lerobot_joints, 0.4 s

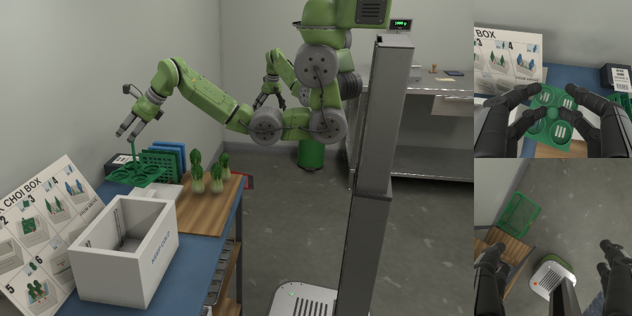R joints 46 -32 87 58 132 132 -134, 362 -486 187, 10 -11 -99, -77 -64 -1, 126, tips 18 -74 147, 18 74 147, -18 74 147, -18 -74 147. L joints 8 -16 87 53 28 -102 126, 633 285 325, 62 14 -77, 23 -97 0, 31, tips 18 24 147, 18 -23 147, -18 -15 145, -18 14 144. Torso joints 821. Base. Camera -26 1199 759, 28 -86 -44, -95 -31 -1
{"right_j1.pos": 46.0, "right_j2.pos": -32.3, "right_j3.pos": 87.4, "right_j4.pos": 58.2, "right_j5.pos": 131.8, "right_j6.pos": 132.0, "right_j7.pos": -133.8, "right_grip.pos": 100, "right_thumb_x.pos": 18.4, "right_thumb_y.pos": -73.9, "right_thumb_z.pos": 146.7, "right_index_x.pos": 18.4, "right_index_y.pos": 73.7, "right_index_z.pos": 146.7, "right_middle_x.pos": -18.4, "right_middle_y.pos": 73.7, "right_middle_z.pos": 146.7, "right_ring_x.pos": -18.4, "right_ring_y.pos": -73.7, "right_ring_z.pos": 146.7, "left_j1.pos": 7.5, "left_j2.pos": -15.8, "left_j3.pos": 87.0, "left_j4.pos": 53.4, "left_j5.pos": 28.3, "left_j6.pos": -102.3, "left_j7.pos": 126.5, "left_grip.pos": 25, "left_thumb_x.pos": 18.4, "left_thumb_y.pos": 23.9, "left_thumb_z.pos": 146.7, "left_index_x.pos": 18.4, "left_index_y.pos": -23.4, "left_index_z.pos": 146.5, "left_middle_x.pos": -18.4, "left_middle_y.pos": -14.7, "left_middle_z.pos": 144.6, "left_ring_x.pos": -18.4, "left_ring_y.pos": 14.3, "left_ring_z.pos": 144.4, "t1.pos": 821.4, "forward.pos": 0.0, "left.pos": 0.0, "turn_left.pos": 0.0}

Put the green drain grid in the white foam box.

{"right_j1.pos": 45.9, "right_j2.pos": -32.3, "right_j3.pos": 87.4, "right_j4.pos": 58.1, "right_j5.pos": 131.8, "right_j6.pos": 132.0, "right_j7.pos": -133.8, "right_grip.pos": 100, "right_thumb_x.pos": 18.4, "right_thumb_y.pos": -73.8, "right_thumb_z.pos": 146.7, "right_index_x.pos": 18.4, "right_index_y.pos": 73.6, "right_index_z.pos": 146.7, "right_middle_x.pos": -18.4, "right_middle_y.pos": 73.6, "right_middle_z.pos": 146.7, "right_ring_x.pos": -18.4, "right_ring_y.pos": -73.6, "right_ring_z.pos": 146.7, "left_j1.pos": 19.4, "left_j2.pos": -15.0, "left_j3.pos": 89.4, "left_j4.pos": 52.2, "left_j5.pos": 34.0, "left_j6.pos": -104.6, "left_j7.pos": 121.7, "left_grip.pos": 25, "left_thumb_x.pos": 18.4, "left_thumb_y.pos": 24.0, "left_thumb_z.pos": 147.0, "left_index_x.pos": 18.4, "left_index_y.pos": -23.7, "left_index_z.pos": 146.6, "left_middle_x.pos": -18.4, "left_middle_y.pos": -5.3, "left_middle_z.pos": 140.9, "left_ring_x.pos": -18.4, "left_ring_y.pos": 5.0, "left_ring_z.pos": 140.7, "t1.pos": 821.4, "forward.pos": 0.2, "left.pos": 0.1, "turn_left.pos": 0.0}
